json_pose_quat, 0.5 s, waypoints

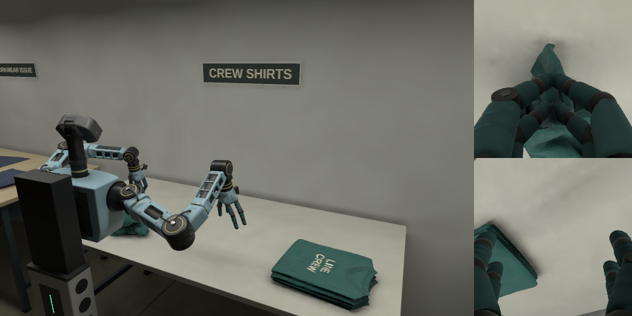R 279 -549 221, 13 -11 -98, 58 82 -1, 112, tips 19 -66 131, 19 66 131, -19 66 131, -19 -66 131. L 486 84 153, 15 -2 -99, -4 -100 1, 0, tips 19 4 131, 19 -4 133, -19 -8 133, -19 7 133. Base. Camera -858 -1077 865, 87 38 -30, 40 -92 -2
{"right": {"position": [0.279, -0.549, 0.221], "rotation": [0.080, 0.301, 0.950, -0.032], "gripper": 0.112, "thumb": [0.019, -0.066, 0.131], "index": [0.019, 0.066, 0.131], "middle": [-0.019, 0.066, 0.131], "ring": [-0.019, -0.066, 0.131]}, "left": {"position": [0.486, 0.084, 0.153], "rotation": [0.008, 0.997, -0.020, 0.077], "gripper": 0.000, "thumb": [0.019, 0.004, 0.131], "index": [0.019, -0.004, 0.133], "middle": [-0.019, -0.008, 0.133], "ring": [-0.019, 0.007, 0.133]}, "base": [0.000, 0.000, 0.000]}

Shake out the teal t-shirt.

{"right": {"position": [0.279, -0.550, 0.221]}, "left": {"position": [0.485, 0.065, 0.232], "rotation": [0.021, 0.985, -0.069, 0.159], "thumb": [0.019, -0.022, 0.113], "index": [0.019, 0.036, 0.099], "middle": [-0.019, 0.035, 0.098], "ring": [-0.019, -0.036, 0.099]}}
